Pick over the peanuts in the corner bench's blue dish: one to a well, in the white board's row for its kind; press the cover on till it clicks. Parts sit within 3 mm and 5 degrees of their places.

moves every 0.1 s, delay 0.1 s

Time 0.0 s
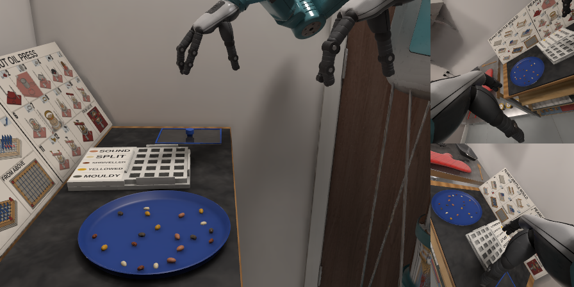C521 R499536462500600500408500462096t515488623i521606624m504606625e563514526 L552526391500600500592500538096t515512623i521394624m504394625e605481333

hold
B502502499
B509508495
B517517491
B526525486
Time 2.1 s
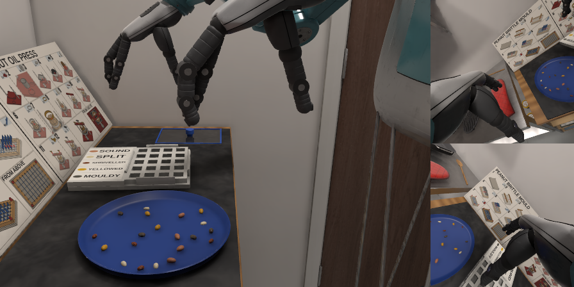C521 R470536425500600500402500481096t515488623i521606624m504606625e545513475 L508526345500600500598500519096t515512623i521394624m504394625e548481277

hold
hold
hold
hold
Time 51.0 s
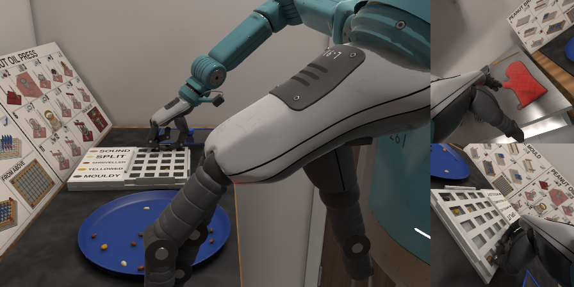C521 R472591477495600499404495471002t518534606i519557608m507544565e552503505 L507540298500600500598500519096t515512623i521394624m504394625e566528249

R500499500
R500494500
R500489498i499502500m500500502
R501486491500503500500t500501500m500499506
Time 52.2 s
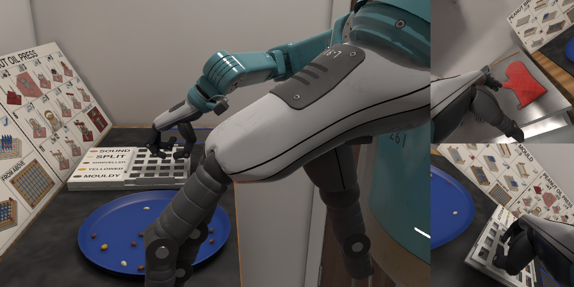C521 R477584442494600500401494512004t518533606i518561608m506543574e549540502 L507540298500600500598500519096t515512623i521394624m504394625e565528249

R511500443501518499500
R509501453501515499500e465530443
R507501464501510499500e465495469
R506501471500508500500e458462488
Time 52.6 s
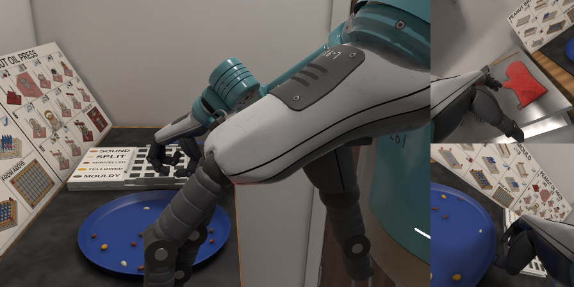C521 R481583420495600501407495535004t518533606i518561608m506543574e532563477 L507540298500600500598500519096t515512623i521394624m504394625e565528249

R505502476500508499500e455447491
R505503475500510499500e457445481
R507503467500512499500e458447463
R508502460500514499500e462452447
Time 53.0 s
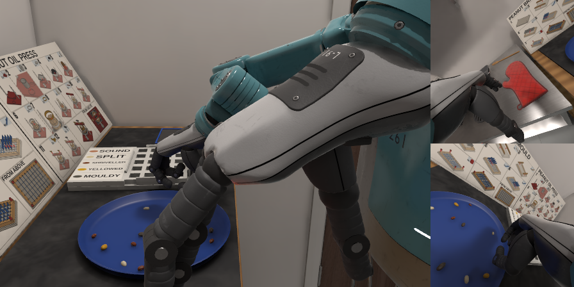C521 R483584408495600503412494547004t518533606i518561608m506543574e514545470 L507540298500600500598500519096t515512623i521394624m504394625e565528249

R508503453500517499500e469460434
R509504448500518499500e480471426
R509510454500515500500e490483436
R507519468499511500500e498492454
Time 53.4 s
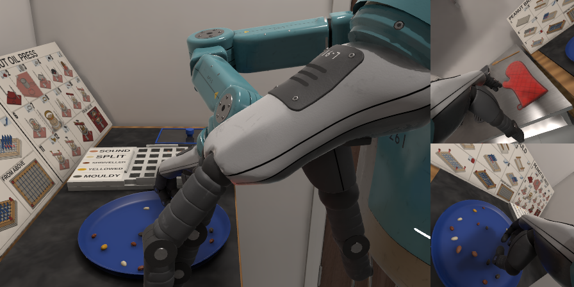C521 R487586388496600504426494567004t518533606i518561608m506543574e501528443 L507540298500600500598500519096t515512623i521394624m504394625e565528249

R503518484499506500500e500497475
R501508494
hold
hold
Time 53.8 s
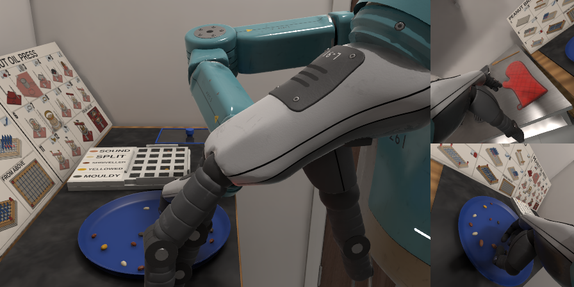C521 R488591382496600504431494572004t518533606i518561608m506543574e500526430 L507540298500600500598500519096t515512623i521394624m504394625e565529249

R497507499e500498497
R495514497e500496493
R496512497e501499493
R498507498e501501496
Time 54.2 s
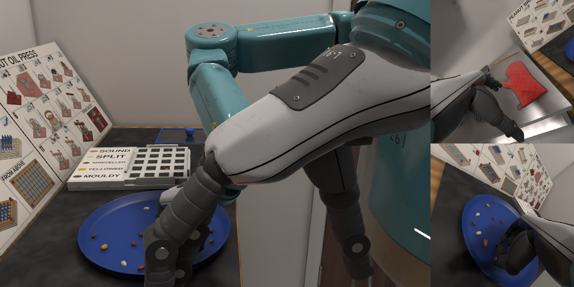C521 R487595381496600504431495572004t518533606i518561608m506543574e500525429 L507540298500600500598500519096t515512623i521394624m504394625e565529249

R500503500
hold
hold
Rt500502501i500497500
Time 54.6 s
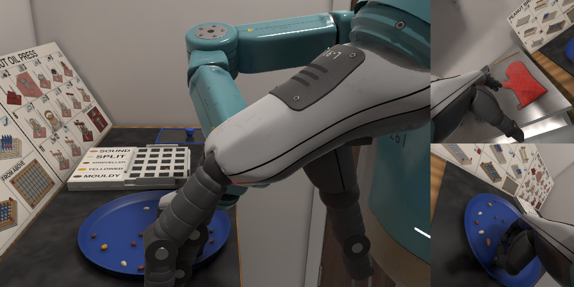C521 R487596381496600504431495572004t518533606i518561608m506543574e500525428 L507540298500600500598500519096t515512623i521394624m504394625e566528249

Rt500504501i501495500
Ri501495500
Rt500503500i501495500
Ri500495500
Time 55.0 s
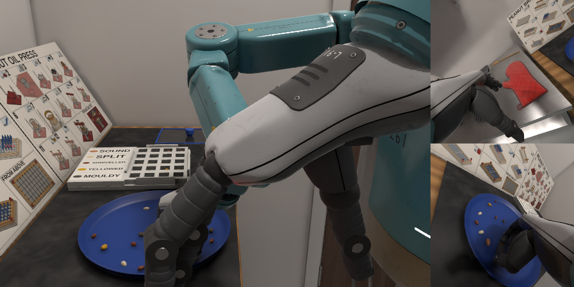C521 R487596381496600504431495572000t518537607i519557608m506543574e500525428 L507540298500600500598500519096t515512623i521394624m504394625e566528249

Rt500498499i500499499
Rt500500498i500497498m500500498
Rt501501498m500500497
Rt501504498i501497498m500500497
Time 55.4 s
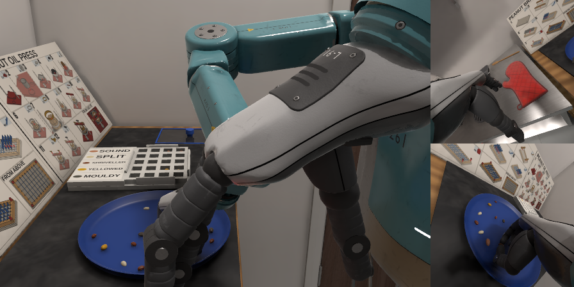C521 R487596381496600504431495572000t517536606i519555608m506543573e500525428 L507540298500600500598500519096t515512623i521394624m504394625e566528249

R500498500m500500497
R500496500t500503499m500500497
R501494501i500497499m500500497
R502492502m500500497
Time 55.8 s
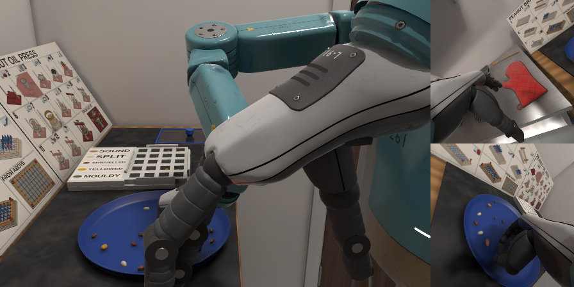C521 R487595381496600504431495572000t518536605i519555608m506543569e500525428 L507540298500600500598500519096t515512623i521394624m504394625e566528249

R503491502m500500497
R503491502
R502494501
Rm500501499
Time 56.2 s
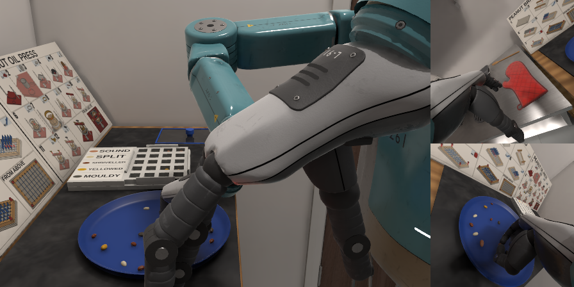C521 R488591382496600504431495572000t518536605i519554608m506543566e500523430 L507540298500600500598500519096t515512623i521394624m504394625e566528249

hold
hold
R498489509500499500500e498481508
R495479520500497500500e498463517
R490482537500494500500e501462534
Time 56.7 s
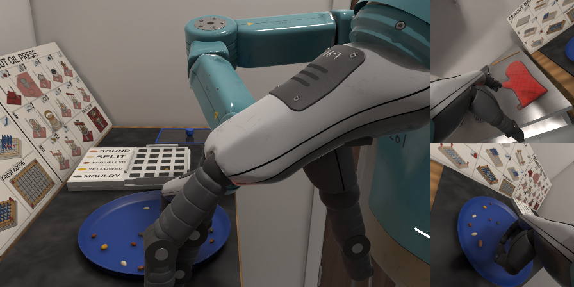C521 R488590383496600504430495572000t518536605i519554608m506544565e499520431 L507540298500600500598500519096t515512623i521394624m504394625e565529249

R487491550500492499500e505474551
R485495557500492499500e510485561
R485496558500491500500i501496498e516494567
R485497558501491500500
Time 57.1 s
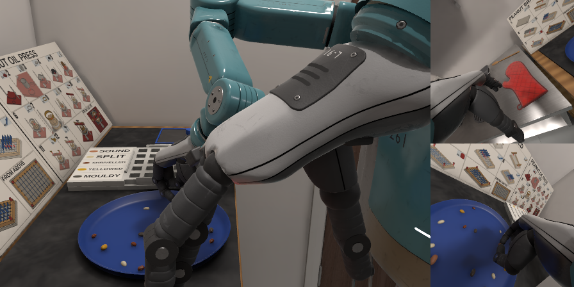C521 R483584402496600503423495564000t518536605i519554608m506544565e502508450 L507540298500600500598500519096t515512623i521394624m504394625e566528249

R486498558501491500500
R485499557500491500500
R485500557500491500500e542512561
R485501558500491500500e548516557
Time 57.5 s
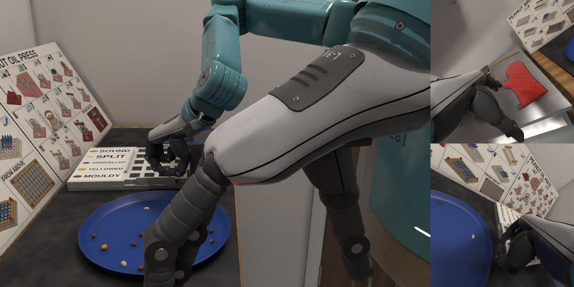C521 R477583427496600503415495553000t518536606i519554608m506544565e514508478 L507540298500600500598500519096t515512623i521394624m504394625e566528249

R485502558500491500500
R485502557500491501500
R485503557500491501500
R485504558501491500500
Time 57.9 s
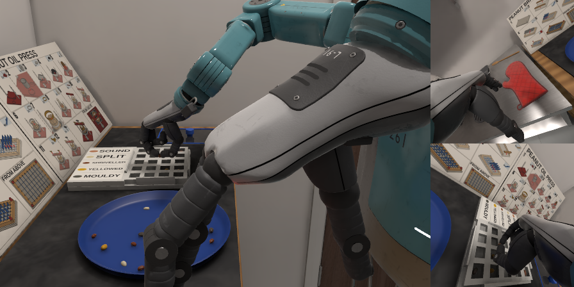C521 R471584451496600502409495541000t518536606i519554608m506544565e534514498 L507540298500600500598500519096t515512623i521394624m504394625e566528249

R485505556501491500500
R489509543500493501500
R494513527500496501500
R497510513
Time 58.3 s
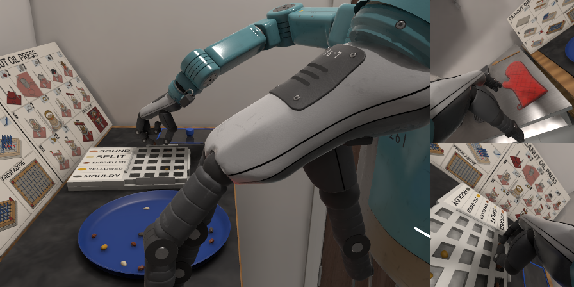C521 R465587473495600502405495530000t518536606i519554608m506544565e549518505 L507540298500600500598500519096t515512623i521394624m504394625e566528249

hold
hold
hold
hold
R500504499
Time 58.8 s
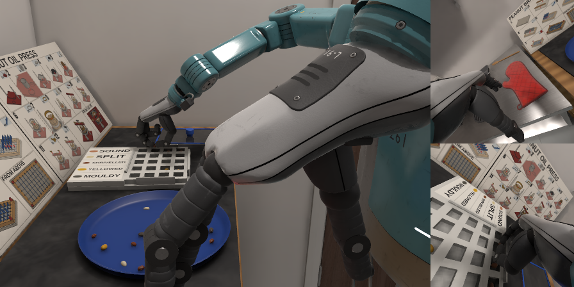C521 R464589477495600502404495528000t518536606i519554608m506544565e550518506 L507540298500600500598500519096t515512623i521394624m504394625e566528249

R500508499500499500500t500502500
R500506500t500501500i500499499
Rt500499500i500501500
R500500500i500502500
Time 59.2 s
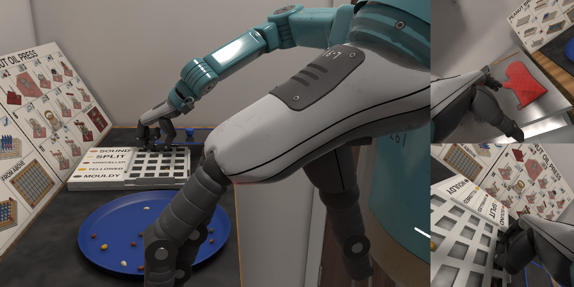C521 R464591477495600502404495527000t518536606i519554608m506544565e549519506 L507540298500600500598500519096t515512623i521394624m504394625e566528249

Rt500497500i500502500
Rt500496500i499506500m500499503
Rt500498501m500500506
Rm500500506
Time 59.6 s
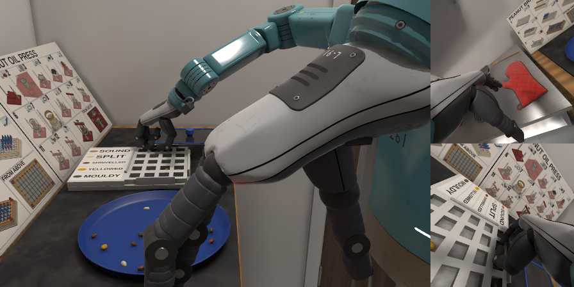C521 R464591477495600502404495528003t518533606i519558608m506544566e549519506 L507540298500600500598500519096t515512623i521394624m504394625e566528249

R500499500m500500506
R500495500m500500502
R500489499m500500502
R503486491500496500500m500500502
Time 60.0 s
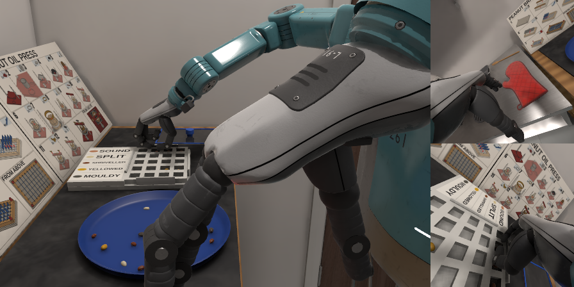C521 R464590477495600502404494528004t518533607i518561608m506544572e549519506 L507540298500600500598500519096t515512623i521394624m504394625e566528249

R506486480500491500500
R511490463500482500500
R515494448500475499500
R517496440500472499500
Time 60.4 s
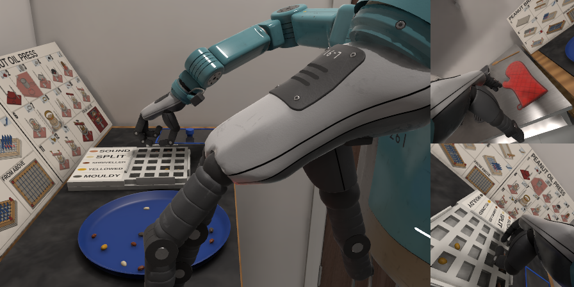C521 R468585465495600501401495509004t518533607i518561608m506543574e551518506 L507540298500600500598500519096t515512623i521394624m504394625e566528249

R518496439499471500500
R518497438499471500500
R518498439499471500500
R518500439500471500500e470493484
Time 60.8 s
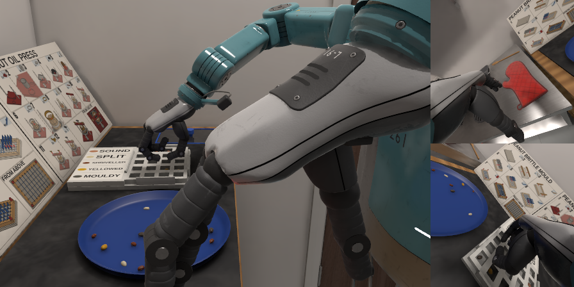C521 R475583439495600499406495467004t518533607i518561608m506543574e545517504 L507540298500600500598500519096t515512623i521394624m504394625e566528249

R519502439500471500500e466490480
R518502439500472499500e462490474
R518503439499472499500e461491469
R518504438499471500500
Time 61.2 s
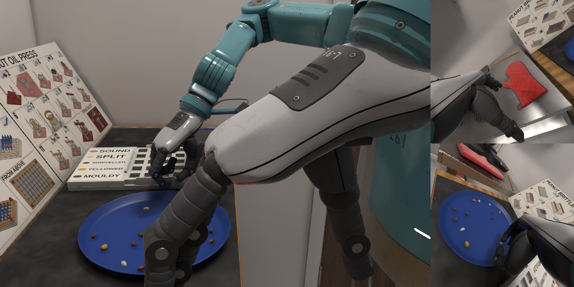C521 R482584413496600497427495432004t518533607i518561608m506543574e531514496 L507540298500600500598500519096t515512623i521394624m504394625e565529249

R518506442499472500500
R514514455499479500500
R509521471499487500500
R504516487500494500500
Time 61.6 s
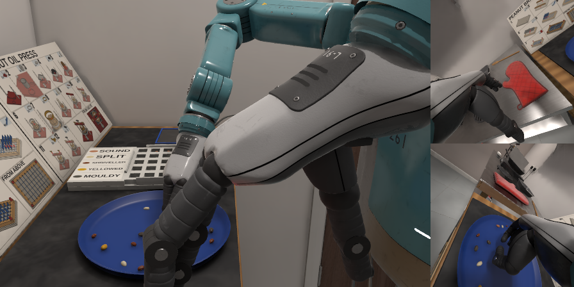C521 R489589391497600496456495411004t518533607i518561608m506543574e515512481 L507540297500600500598500519096t515512623i521394624m504394625e565528249

R501506496500498500500
hold
hold
R502507499
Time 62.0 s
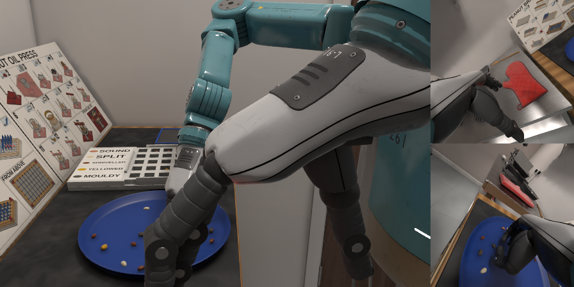C521 R489591388498600496459495409004t518533607i518561608m506543574e513514477 L507540298500600500598500519096t515512623i521394624m504394625e565528249

R505514498
R504513498
R501507499
hold
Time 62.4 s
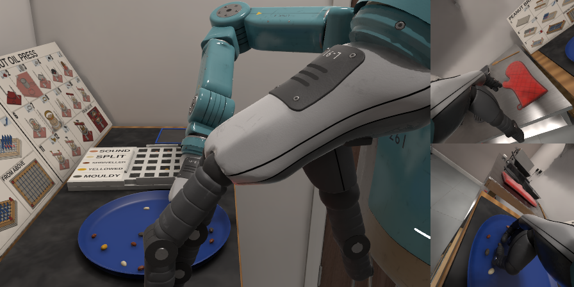C521 R491596388498600496459495409004t518533607i518561608m506543574e512518477 L507540298500600500598500519096t515512623i521394624m504394625e565528249

R500501500
Rt500502500i500497500
Rt500504500i501494500
Rt500504500
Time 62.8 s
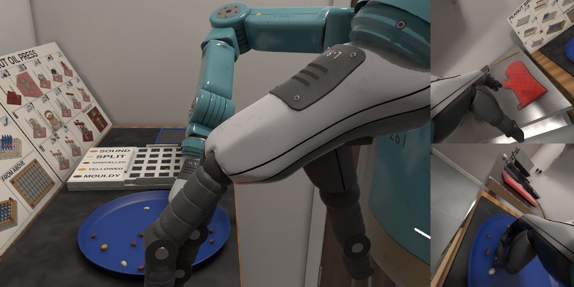C521 R491596388498600496459495409003t518534606i518560608m506543574e512518477 L507540298500600500598500519096t515512623i521394624m504394625e565528249

Ri501494500
Ri500495500
Rt500498499i500499499
Rt500501498i500498498m500500497
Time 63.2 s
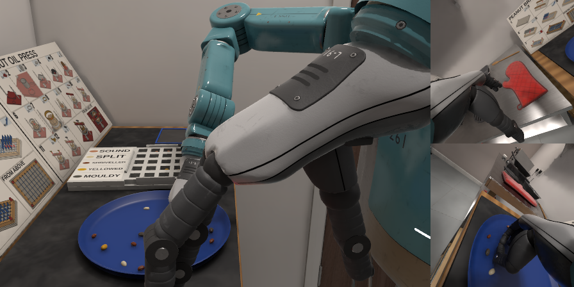C521 R491596388498600495459495409000t518536607i519554609m506543574e512518477 L507540298500600500598500519096t515512623i521394624m504394625e565528249

hold
Rt500504499i500497499m500500497
R500498500m500500497
R500496500m500500497
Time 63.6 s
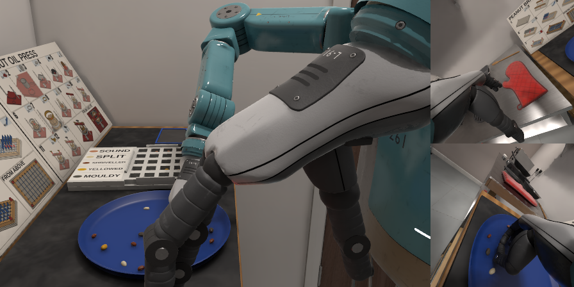C521 R491596388498600496459495409000t517536606i519554608m507544571e512518477 L507540298500600500598500519096t515512623i521394624m504394625e565528249

R498494501i501497499m500500497
R497492502i501496498m500500497
R497491502m500500497e501489502
R497491502e501490501
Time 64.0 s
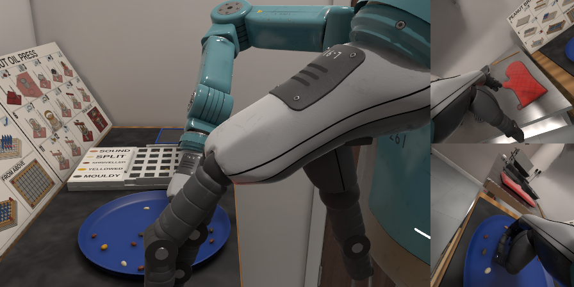C521 R490593388497600496459495409000t517536606i519553608m507544567e513516477 L507540298500600500598500519096t515512623i521394624m504394625e565528249

R498494501t501504498m500501498e500493499
hold
hold
hold
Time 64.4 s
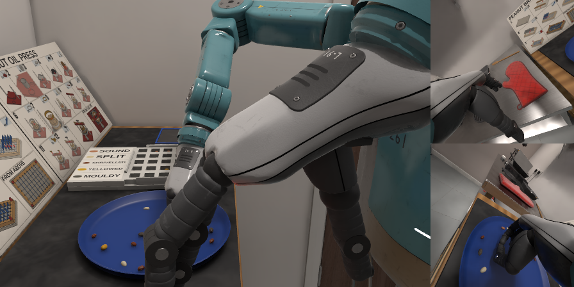C521 R489591389498600496459495409000t518536606i519553608m507545565e513513477 L507540298500600500598500519096t515512623i521394624m504394625e566528249

R498488507500503500500
R494478517499508500500
R489481533499514500500
R486491545500519500500
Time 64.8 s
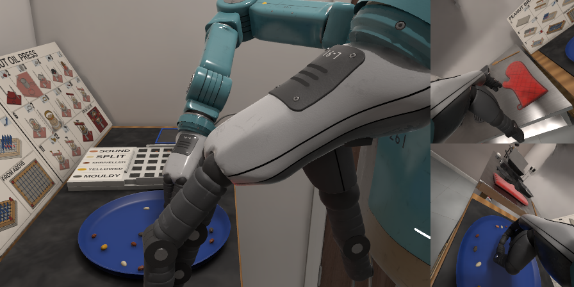C521 R488586394497600495452494413000t518536606i519553608m507545565e516511481 L507540298500600500598500519096t515512623i521394624m504394625e565528249

R484496551500522499500
R483498551500523499500
R483500551501523500500e530504524
R483502551501522500500e529503521
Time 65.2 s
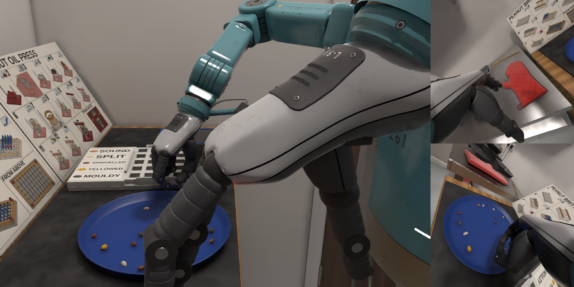C521 R481584415497600496426494432000t518536606i519553608m507545565e529514495 L507540298500600500598500519096t515512623i521394624m504394625e566528249

R483503551501522500500
R484505549500522500500
R488510538500517500500
R492514524501511500500
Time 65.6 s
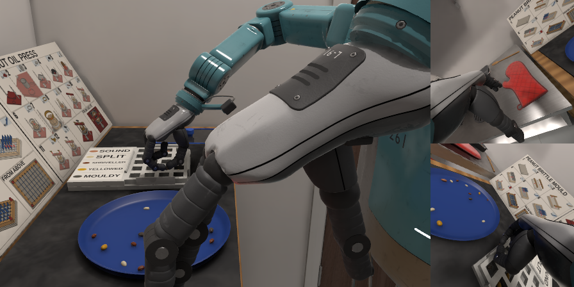C521 R474586436496600497409495459000t518536606i519553608m507545565e541516502 L507540298500600500598500519096t515512623i521394624m504394625e566528249

R496510512
hold
hold
hold
